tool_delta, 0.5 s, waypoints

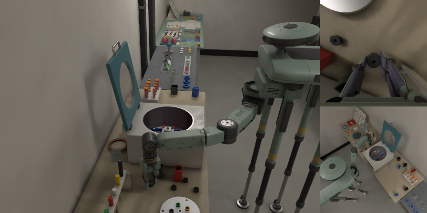R -51 987 924, 0 100 0, -92 0 -39, 33. Base. Camera 1036, 0 52 86, 100 0 0

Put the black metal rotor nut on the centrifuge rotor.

R413431344500500500488 B500500500
